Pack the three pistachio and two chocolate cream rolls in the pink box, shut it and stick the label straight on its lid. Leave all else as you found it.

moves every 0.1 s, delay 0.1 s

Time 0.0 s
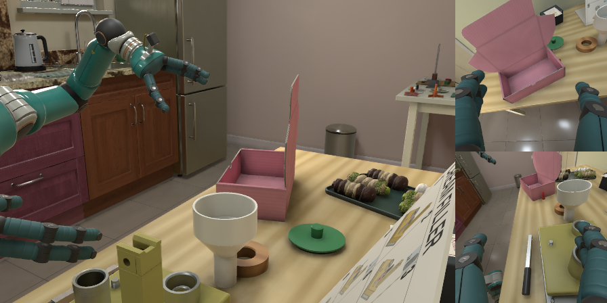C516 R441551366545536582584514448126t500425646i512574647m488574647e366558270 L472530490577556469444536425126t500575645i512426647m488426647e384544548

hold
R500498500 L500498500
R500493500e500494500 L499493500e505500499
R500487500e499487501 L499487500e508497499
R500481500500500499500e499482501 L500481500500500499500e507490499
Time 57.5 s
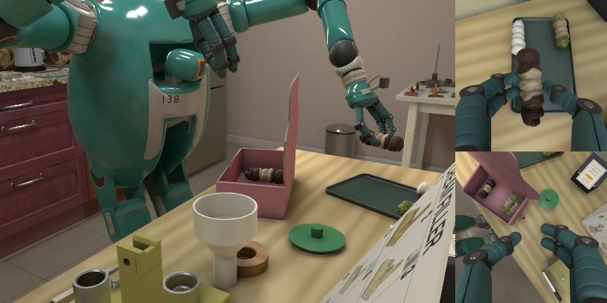C516 R496508430537591517542500409028t500477645i512522646m488522646e408489410 L590558494532584456419501442032t500525645i512475646m488476646e568469584

L475454502502496500500e491477507
L473455501502496499500e490475505
L471456501502495499500
L470458501502495500500
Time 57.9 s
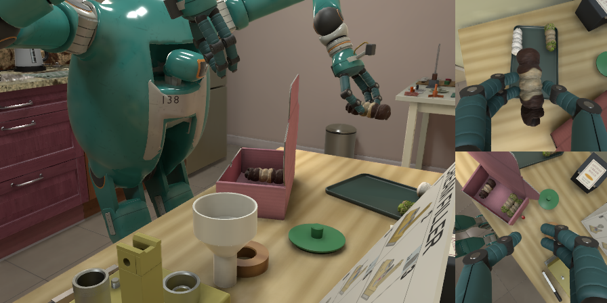C516 R495508430537591517542500409028t500477645i512522646m488522646e408490410 L580538495536585461423504437032t500525645i512475646m488476646e564458587

L467460501502495500500
L463463501503495499500
L459467500503494499500
L456471500502493499500e485474481
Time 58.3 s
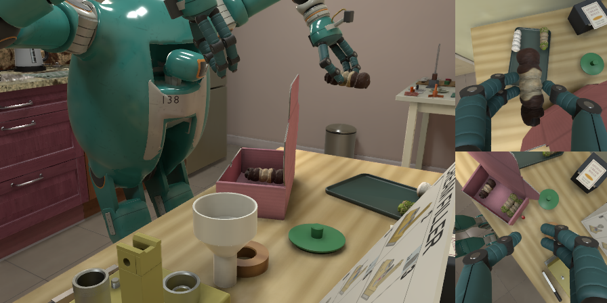C516 R496508430537591517542500409028t500477645i512522646m488522646e408490410 L565520496540585467428507431032t500524645i512475646m488476646e560449586

L453477500502494499500e483473477
L451483499503494499500e481473471
L450491499504493499500e479476463
L448496498503492499500e475477459
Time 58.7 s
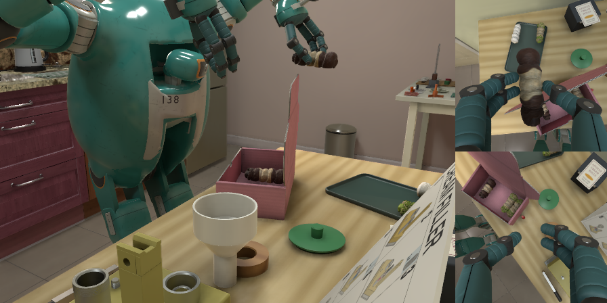C516 R495509430537591517542500409028t500477645i512522646m488522646e408490410 L545510497545586474435511425032t500524645i512475646m488476646e552438575

L449509497504490499500e472482449
L454519495504489498500e468488443
L463531493504488498500e468498440
L474543493505487498500e474511440
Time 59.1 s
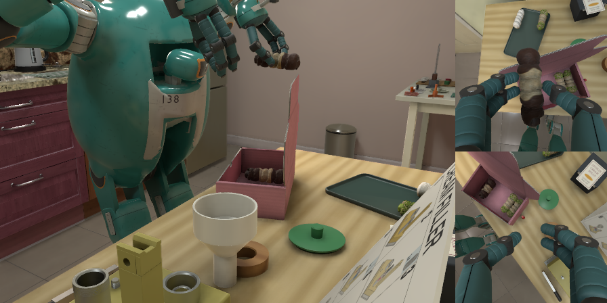C516 R495508430537591517542500409028t500477645i512522646m488522646e408489410 L523513496550585486447517417032t500524645i512475646m488476646e539429554

L485548492505488498500e479521444
Re501502500 L492552492504488498500e485529450
L496551493503489498500e487534456
L497550493503491498500t500497500i500502500e488535462
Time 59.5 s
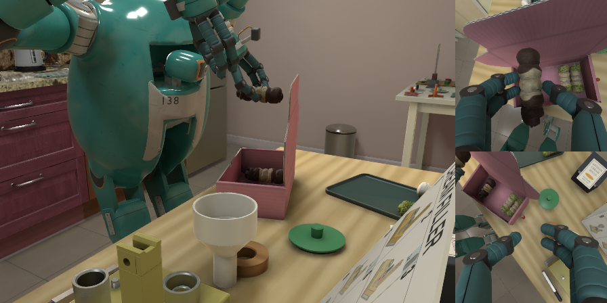C516 R495509430537591517542500409028t500477645i512522646m488522646e408490410 L516534493555584502465526410032t500524645i512475646m488476646e530438528

L500552494503492499500e493539467
L503550495502494499500m500503500e495538473
L505539496501497500500i500503499
L505529498500499500500t500496499
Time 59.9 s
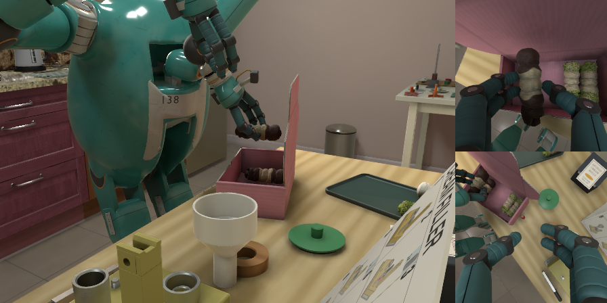C516 R495508430537591517542500409028t500477645i512522646m488522646e408490410 L515556491556582513477531408032t500524645i512475646m488477646e526455513

L503515499m500503499
Li500503500
hold
hold
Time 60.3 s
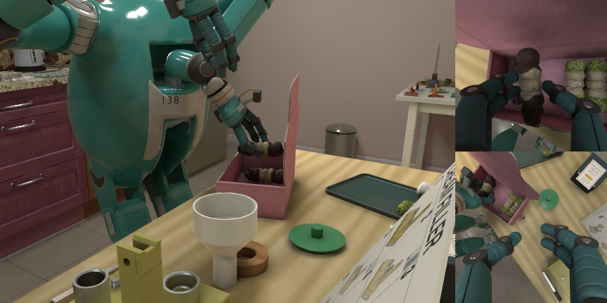C516 R495508430537591517542500409028t500477645i512522646m488522646e408490410 L517564490556581514478531407031t500524645i512475646m488477646e526461511

L503511500
L505523500
L505529500
L504528500
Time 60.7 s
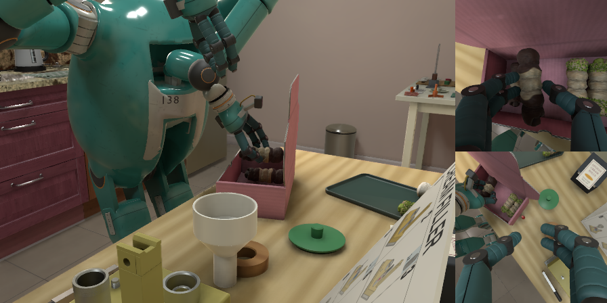C516 R495508430537591517542500409028t500477645i512522646m488522646e408490410 L518569490556582514478531407031t500524645i512475647m488477646e526465509

L502522500500501500500
L502516501
L501513500
L500513500
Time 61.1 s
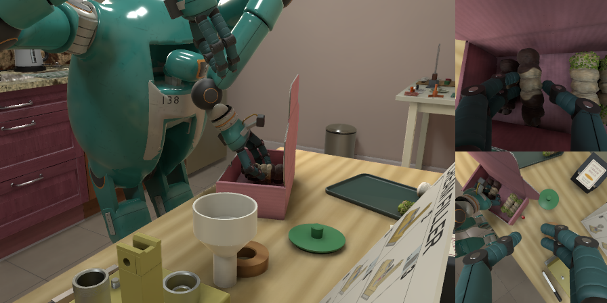C516 R495508430537591517542500409028t500477645i512522646m488522646e408490410 L519579490556581514478531408031t500524645i512475647m488477646e526473507

L500512500
L500512500t500497499
L500507500t500499500i500501500m500501500
L500502500t500501500i500499500m500499500
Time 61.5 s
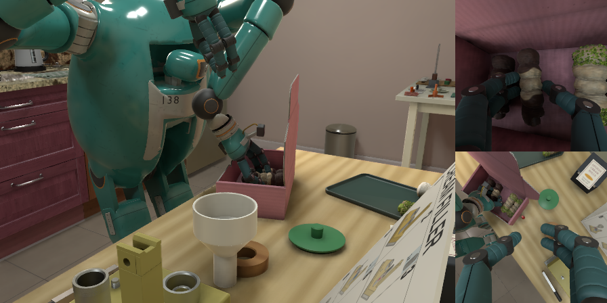C516 R495508430537591517542500409028t500477645i512522646m488522646e408490410 L519585490556582514478531408031t500524645i512475647m488477646e526477506

Lt500502500i500498500m500498500
Lt500503500i500496500m500496500
Lt500504500m500496500
Lt500503500
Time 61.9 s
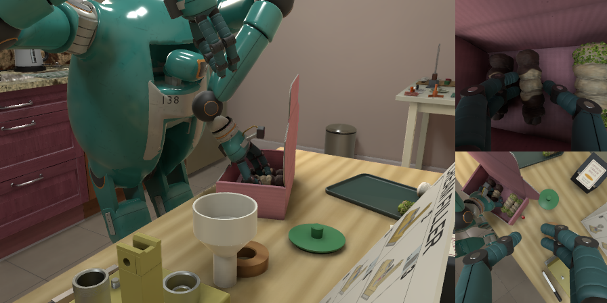C516 R495508430537591517542500409028t500477645i512522646m488522646e408490410 L519585490556582513478531408035t500526646i512473647m488475646e526478505

Lt500502500
L501499500t500501500m500499500
L503494500m500499500
L506489500
